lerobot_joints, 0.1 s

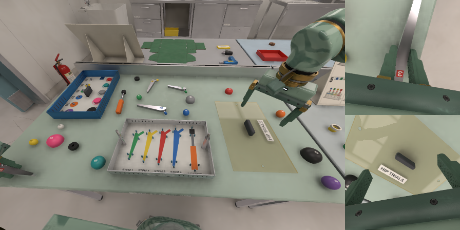R joints 127 49 -109 108 -107 102 -121, 495 -238 161, 0 -1 -100, 57 82 0, 110. L joints 119 126 -110 122 113 -107 122, 237 550 32, 1 0 -100, -100 -1 -1, 19. Torso joints 227. Base. Camera 192 12 457, 64 9 -76, 14 -99 0
{"right_j1.pos": 127.4, "right_j2.pos": 49.1, "right_j3.pos": -109.4, "right_j4.pos": 108.4, "right_j5.pos": -107.4, "right_j6.pos": 102.3, "right_j7.pos": -120.9, "right_grip.pos": 100, "left_j1.pos": 118.8, "left_j2.pos": 126.0, "left_j3.pos": -110.0, "left_j4.pos": 122.1, "left_j5.pos": 112.6, "left_j6.pos": -107.3, "left_j7.pos": 122.4, "left_grip.pos": 17, "t1.pos": 227.3, "forward.pos": 0.0, "left.pos": 0.0, "turn_left.pos": 0.0}

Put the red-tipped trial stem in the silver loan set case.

{"right_j1.pos": 127.4, "right_j2.pos": 49.1, "right_j3.pos": -109.4, "right_j4.pos": 108.3, "right_j5.pos": -107.4, "right_j6.pos": 102.3, "right_j7.pos": -121.0, "right_grip.pos": 100, "left_j1.pos": 117.5, "left_j2.pos": 120.7, "left_j3.pos": -107.3, "left_j4.pos": 129.2, "left_j5.pos": 116.8, "left_j6.pos": -110.1, "left_j7.pos": 126.5, "left_grip.pos": 0, "t1.pos": 227.3, "forward.pos": 0.0, "left.pos": 0.0, "turn_left.pos": 0.0}
